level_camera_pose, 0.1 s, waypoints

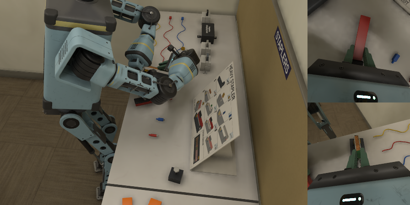R 37 1010 1251, -69 58 43, 35 -25 90, 12. L -2 1065 1062, 49 87 12, 25 -1 -97, 27. Base. Camera 1087, 0 72 70, 100 0 0
R509753563431558543535475590012 L500766516549587512525499403027 B500500500

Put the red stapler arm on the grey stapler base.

R509753563432560542535476591007 L500766516549586513526500403017
